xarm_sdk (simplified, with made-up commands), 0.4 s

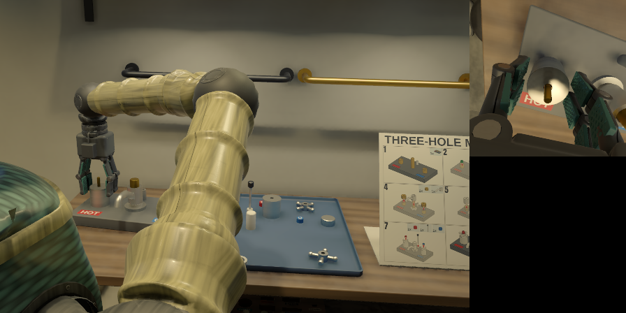R 763 313 79, 0 0 -100, 17 -99 0, 58. Base. Camera -203 -393 536, 90 31 -30, 33 -94 2
arm.set_servo_cartesian([762.9, 313.5, 79.4, 179.9, -0.1, 9.8])
arm.set_gripper_position(439)
base.move(0.0, 0.0, 0.0)

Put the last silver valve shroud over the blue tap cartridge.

arm.set_servo_cartesian([763.2, 313.5, 89.0, 179.9, -0.2, 9.8])
arm.set_gripper_position(431)
